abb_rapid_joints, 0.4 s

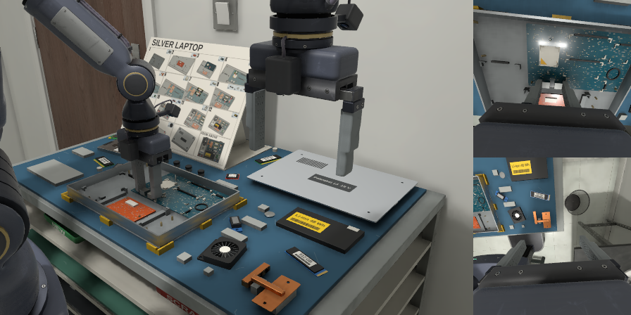R joints 15 1 -4 98 -19 75 -15, 360 -399 243, 0 0 -100, 0 -100 0, 110. L joints -35 49 -10 99 -15 43 40, 433 0 38, 0 0 -100, 0 -100 0, 40. Torso joints 529. Base. Camera -39 -652 431, 70 61 -39, 65 -76 -2
T_ROB_R: MoveAbsJ [15.4,1.3,-3.9,97.6,-19.4,75.1,-15.2], vmax, fine, tool0;
T_ROB_R: g_MoveTo 110.0;
T_ROB_L: MoveAbsJ [-35.3,49.1,-9.8,98.6,-15.0,43.4,39.9], vmax, fine, tool0;
T_ROB_L: g_MoveTo 40.1;
Set_torso [529.4];
Set_base [0.0,0.0,0.0];

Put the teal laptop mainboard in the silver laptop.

T_ROB_L: MoveAbsJ [-35.3,49.2,-9.8,98.5,-14.9,43.5,39.9], vmax, fine, tool0;
T_ROB_L: g_MoveTo 55.1;
Set_base [-0.2,0.1,0.0];
